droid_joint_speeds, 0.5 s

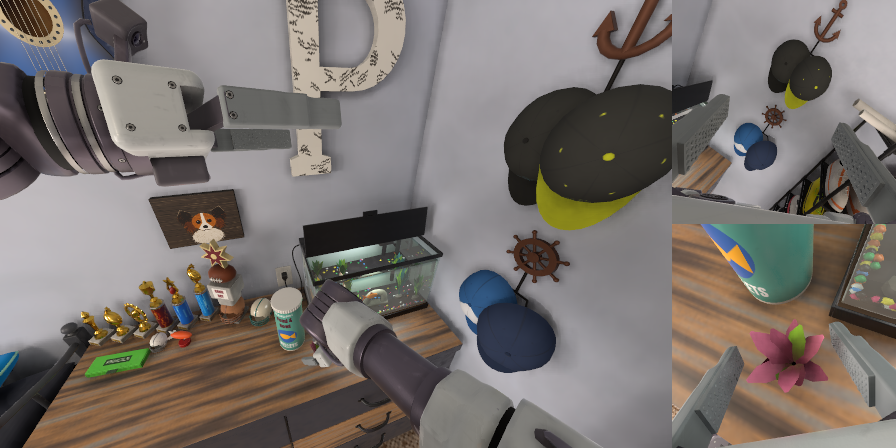R joints 77 -19 141 72 39 -39 -8, 614 -102 56, 53 39 -75, 59 -81 0, 86. L joints 98 28 -31 126 -62 -3 -34, 398 -68 800, 26 -96 -7, -92 -27 30, 104. Torso joints 891. Camera 144 -27 829, 83 -27 -49, -31 -95 0

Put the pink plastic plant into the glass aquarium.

[-0.06, 0.03, 0.00, -0.15, -0.04, 0.07, 0.05, 0.56, 0.00, 0.00, 0.00, 0.00, 0.00, 0.00, 0.00, 0.00, 0.000]
